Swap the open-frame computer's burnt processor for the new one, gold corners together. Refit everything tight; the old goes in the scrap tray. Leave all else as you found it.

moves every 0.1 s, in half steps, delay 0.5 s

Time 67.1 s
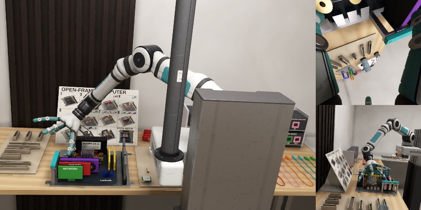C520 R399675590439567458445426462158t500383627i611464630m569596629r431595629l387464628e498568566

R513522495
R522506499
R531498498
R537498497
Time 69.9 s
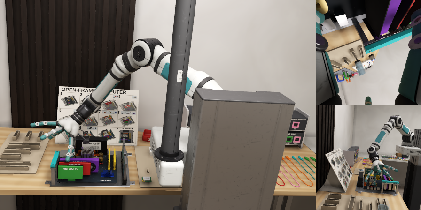C520 R400675577439568459446426460158t500384627i611464630m569596629r431595629l387464628e497560561

R524500516t500492494
R518500522t500490492
R510500517t500490492
Rt500493494
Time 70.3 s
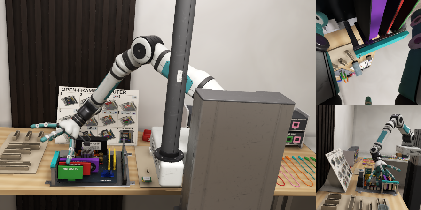C520 R404675573439567458446426461158t500388631i611464630m569596629r431595629l387464628e498557559

hold
Rt500494494
Rt500495494
R500496504
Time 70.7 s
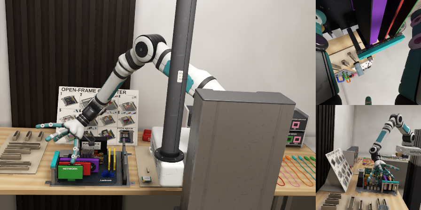C520 R408675576439567458444426463158t500384628i611464630m569596629r431595629l387464628e500557561

R498496513
R492496518
R484496516
R479496508
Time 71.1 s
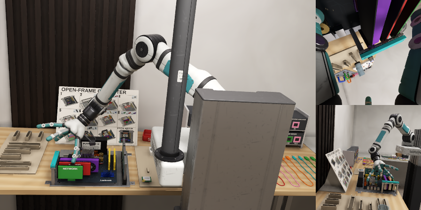C520 R408676576439567458444426463158t500382627i611464630m569596629r431595629l387464628e500557561

R478496499t500496495
R478498490
R479498480
R487498473t500496495
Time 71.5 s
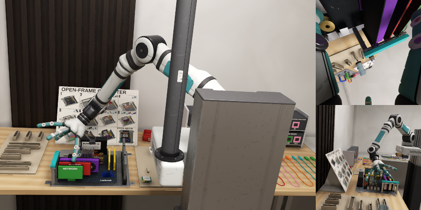C520 R406676580439568459444426463158t500382626i611464630m569596629r431595629l387464628e500559562

R498498469t500496495
R512498470
R523500472
R530502485t500492493
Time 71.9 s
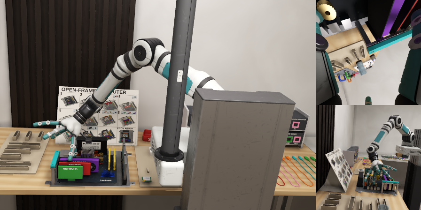C520 R402676580439568459444427461158t500382627i611464630m569596629r431595629l387464628e499560562

R532502500
R529502513t500489491
R522502522t500488490
R512500525
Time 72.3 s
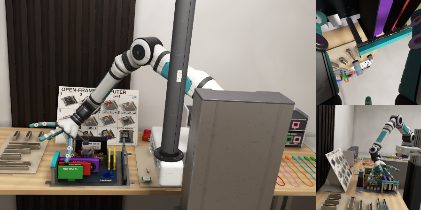C520 R401675574439567458446426460158t500386629i611464630m569596629r431595629l387464628e497559560

R504498526t500490491
R493496523
R486496515t500493492
R482498506
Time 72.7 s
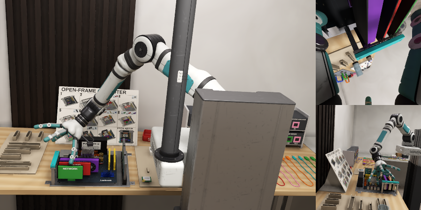C520 R407675574439567458444426463158t500385628i611464630m569596629r431595629l387464628e500557561

R480498498t500494493
R478496490
R479496480t500494493
R487498473
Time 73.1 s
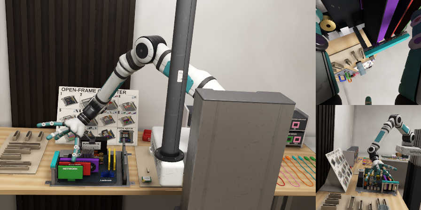C520 R407676579439567458444426463158t500381626i611464630m569596629r431595629l387464628e500558562

R501500469
R513500471
R526500473
R532502484
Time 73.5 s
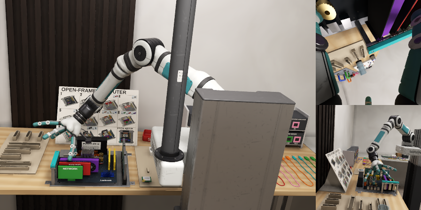C520 R401675579439568459445426461158t500382627i611464630m569596629r431595629l387464628e498561562

R534504499
R531504514t500488490
R523504524t500488489
R512502525t500489490
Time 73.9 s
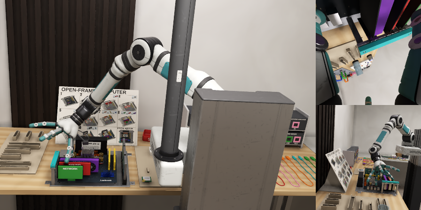C520 R401675574439567458447426460158t500386629i611464630m569596629r431595629l387464628e498558559

R503498524
R494498522
R486498515
R480496509
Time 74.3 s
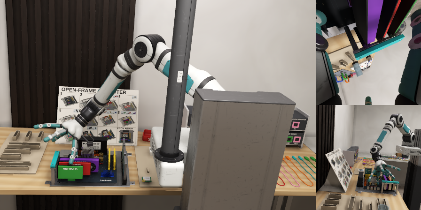C520 R407675574439567458445426463158t500383627i611464630m569596629r431595629l387464628e500557561

R477496500
R475496489
R471494482t500494493
R479496473
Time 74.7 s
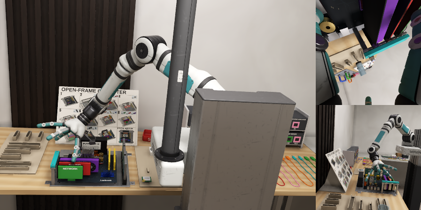C520 R406676580439568458444426463158t500382626i611464630m569596629r431595629l387464628e500559563

R492496463
R510498462t500496496
R528498469t500496497
R529496483t500499499
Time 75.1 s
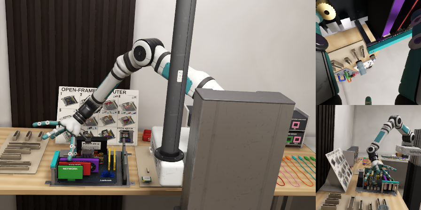C520 R400675579439568458445426461158t500382627i611464630m569596629r431595629l387464628e498561561

R517496493t500499499
hold
hold
hold
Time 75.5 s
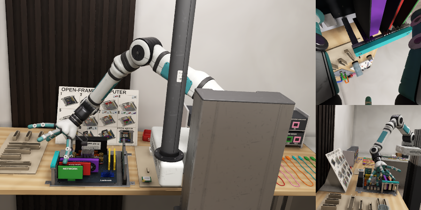C520 R401675572439567458445426462158t500383628i611464630m569596629r431595629l387464628e497558558

R515498510
R527500522
R523500524
R513498522
R503498521
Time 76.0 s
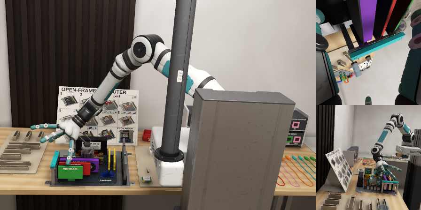C520 R403675571439567458445426462158t500383627i611464630m569596629r431595629l387464628e498557558

R496498521
R489498516
R483496510
R479496500t500501500
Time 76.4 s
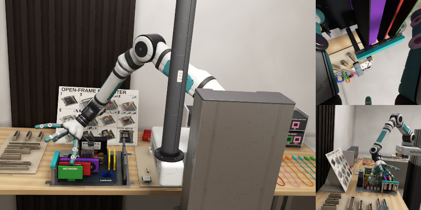C520 R407676574439567458445426462158t500383627i611464630m569596629r431595629l387464628e500556560

R475496494
R473496486
R475496477
R486496469
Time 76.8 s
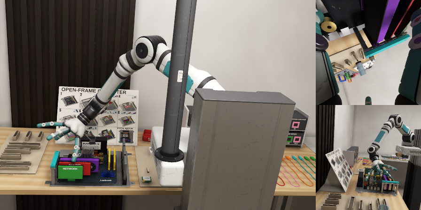C520 R406676580439568459444426462158t500382627i611464630m569596629r431595629l387464628e500559563

R499496463
R519496466t500498499
R533496478
R536498498
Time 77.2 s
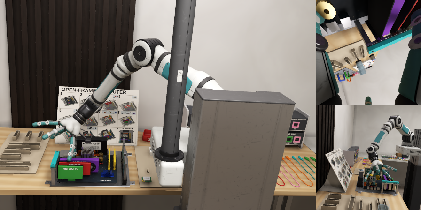C520 R401675579439567458445426461158t500384627i611464630m569596629r431595629l387464628e498561562

R531500517
R522500522
R513500522
R503498521
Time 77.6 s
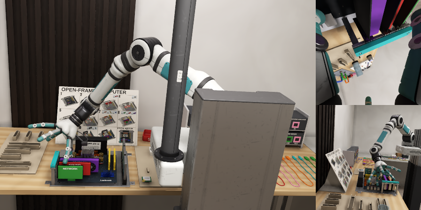C520 R401675573439567458445426462158t500384627i611464630m569596629r431595629l387464628e497559559

R496498521
R489498516t500501500
R483498510
R479496503
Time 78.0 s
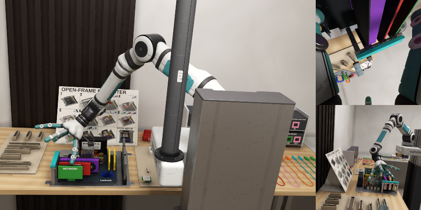C520 R407675575439567458444426463158t500383627i611464630m569596629r431595629l387464628e500557561

R475496494
R473496486
R475494477
R485496467
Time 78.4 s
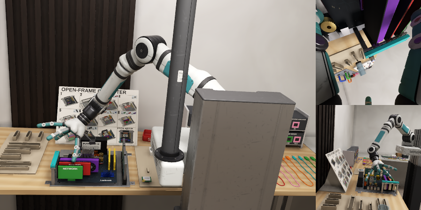C520 R407676579439568459444426462158t500382627i611464630m569596629r431595629l387464628e500558562

R498498462
R517498467
R533496478
R537498499
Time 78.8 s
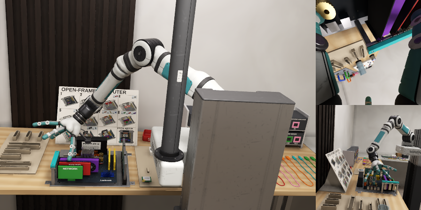C520 R401675579439567458445426461158t500384627i611464630m569596629r431595629l387464628e497561561

R531498517
R522500522
R513498522t500498499
R504498523
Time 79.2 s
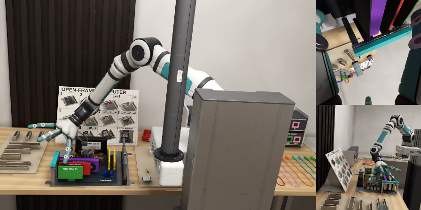C520 R401675572439567458445426462158t500384628i611464630m569596629r431595629l387464628e498557559

R494498522
R488498514
R483498510
R479498503
